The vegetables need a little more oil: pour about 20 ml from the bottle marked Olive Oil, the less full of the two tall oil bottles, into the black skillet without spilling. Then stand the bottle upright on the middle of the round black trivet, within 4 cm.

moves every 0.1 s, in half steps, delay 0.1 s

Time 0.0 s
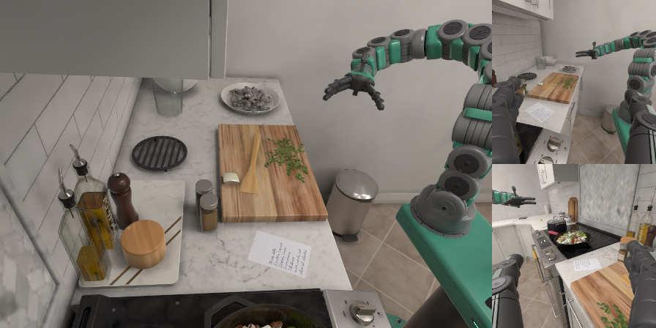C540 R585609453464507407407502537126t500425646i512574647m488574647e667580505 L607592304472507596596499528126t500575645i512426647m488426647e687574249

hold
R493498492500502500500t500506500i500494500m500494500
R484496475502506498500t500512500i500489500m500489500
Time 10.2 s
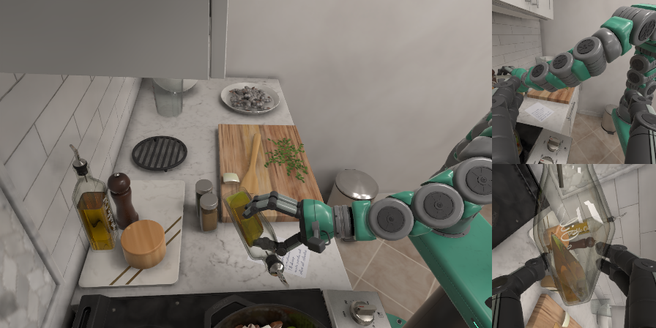C540 R517627350405529511475408529052t500465645i512533646m488535646e629568366 L607592304472507596596499528126t500575645i512426647m488426647e687574249

hold
hold
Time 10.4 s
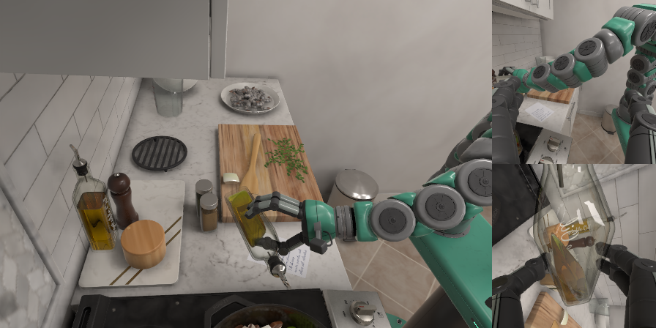C540 R518627351405530511475408529052t500465645i512533646m488535646e629568366 L607592304472507596596499528126t500575645i512426647m488426647e687574249

hold
R500498498508500503500
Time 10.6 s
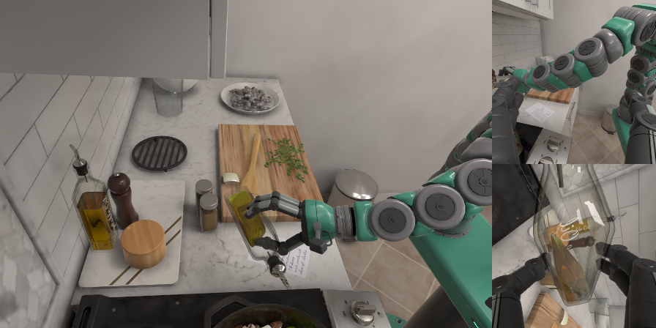C540 R518627351405530511475408529052t500465645i512533646m488535646e629568366 L607592304472507596596499528126t500575645i512426647m488426647e687574249

R502496496516500505500
R502496494522500505500
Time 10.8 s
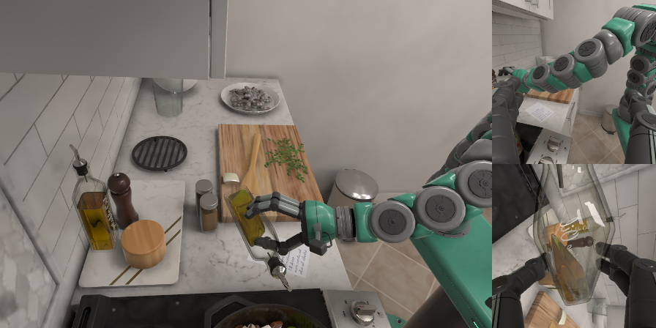C540 R517627350405528512475406526052t500465645i512533646m488535646e629568365 L607592304472507596596499528126t500575645i512426647m488426647e687574249

R503498492528500508500
R503498490534500508500
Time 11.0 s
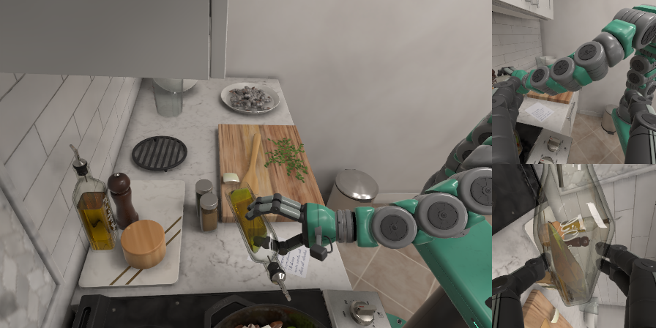C540 R518627350404524515478404515052t500465645i512533646m488535646e629571361 L607592304472507596596499528126t500575645i512426647m488426647e687574249

R503496492535500510500
R503496492533500510500
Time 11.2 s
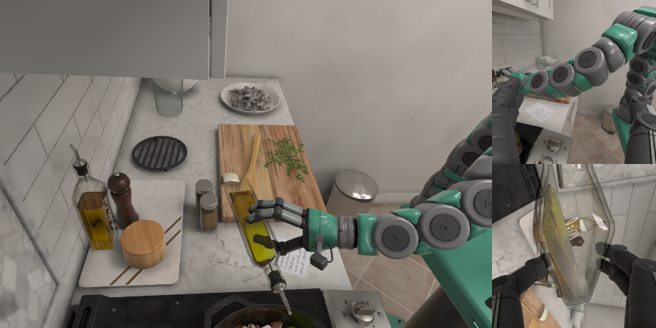C540 R518626349403518518482402502052t500465645i512533646m488535646e630574358 L607592304472507596596499528126t500575645i512426647m488426647e687574249

R503498490534500508500
R503498492536502508500
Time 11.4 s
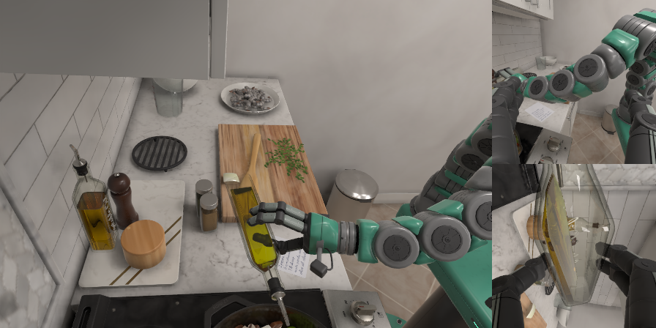C540 R518626348403515519484402493052t500465645i512533646m488535646e630575356 L607592304472507596596499528126t500575645i512426647m488426647e687574249

R503498492535500510500
R503498492533500510500
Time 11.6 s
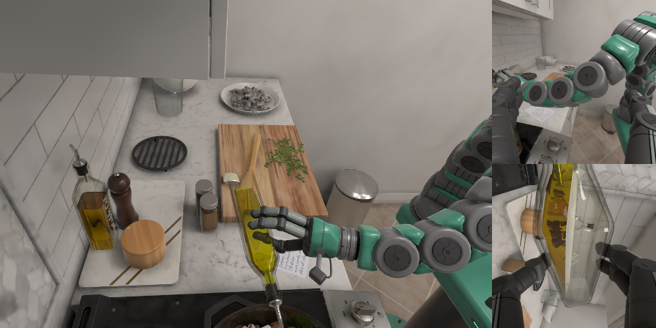C540 R518626347403509521487403480052t500465645i512533646m488534646e630578353 L607592304472507596596499528126t500575645i512426647m488426647e687574249

R502496494533500510500
R502496494532500508500
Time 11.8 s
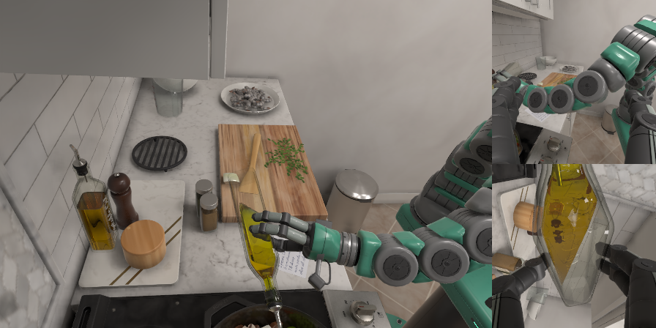C540 R519625346402501522491407465052t500465645i512533646m488534646e631583349 L607592304472507596596499528126t500575645i512426647m488426647e687574249

R501498492530500508500
R501498492524500506500
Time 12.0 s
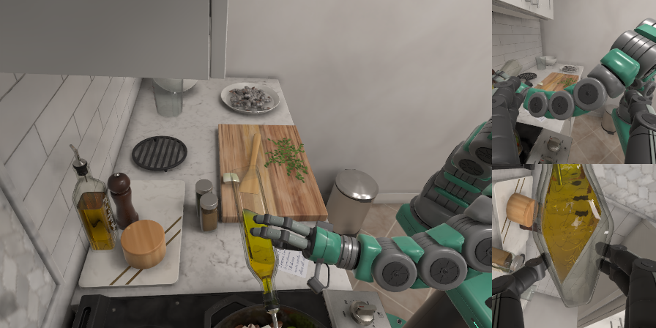C540 R519625346402497521493410457052t500465645i512533646m488534646e631584348 L607592304472507596596499528126t500575645i512426647m488426647e687574249

R500498496516500505500
R500498500508500503500
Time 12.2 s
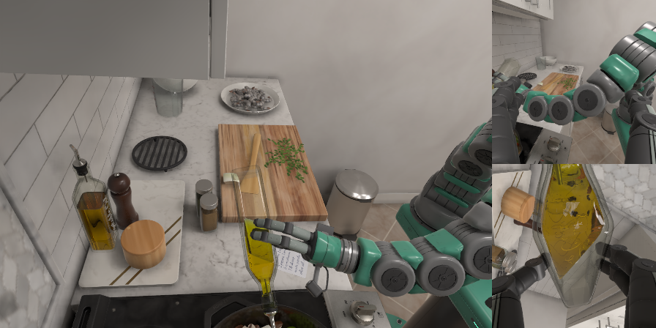C540 R519625345402494521495414450052t500465645i512533646m488534646e631587346 L607592304472507596596499528126t500575645i512426647m488426647e687574249

R500498500
hold
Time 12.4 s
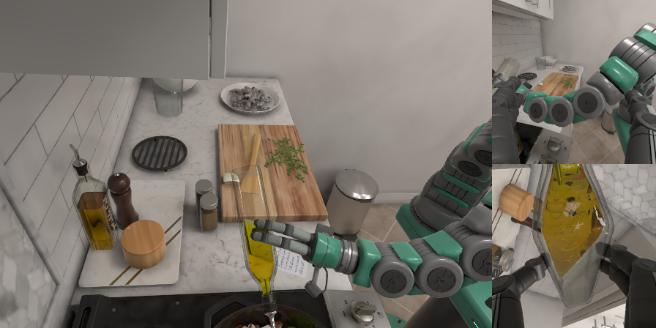C540 R519625345402493521495415448052t500465645i512533646m488534646e632588346 L607592304472507596596499528126t500575645i512426647m488426647e687574249

hold
hold
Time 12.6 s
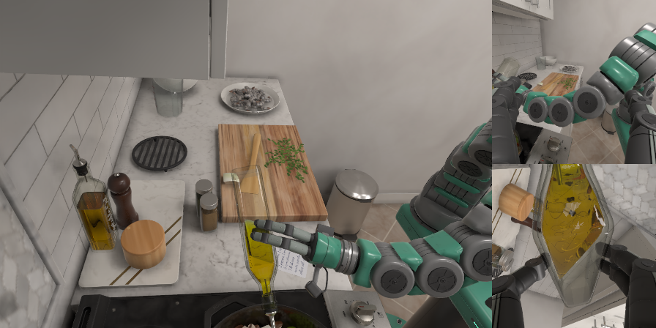C540 R519625345402493521495415448052t500465645i512533646m488534646e632588346 L607592304472507596596499528126t500575645i512426647m488426647e687574249

hold
hold
